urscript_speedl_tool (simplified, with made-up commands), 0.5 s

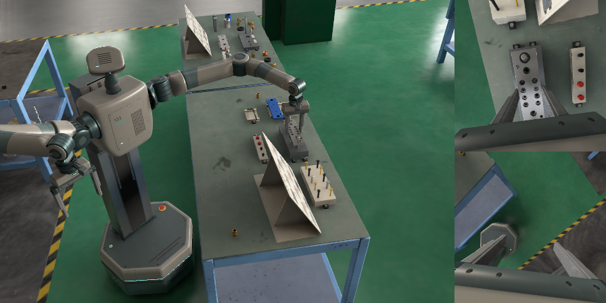R -578 1049 1031, 0 100 0, -68 0 -74, 128. L 279 1265 1703, 0 100 0, -99 0 -13, 58. Base. Camera 1360, -3 63 78, 100 5 0

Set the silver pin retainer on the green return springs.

right: speedl(in_tool([0.000, 0.000, 0.000, 0.00, 0.00, 0.00]), a=5)
right: rq_move(0)
left: speedl(in_tool([-0.001, 0.000, 0.015, 0.00, 0.00, 0.00]), a=5)
left: rq_move(161)
set_base([0.000, 0.000, 0.000])
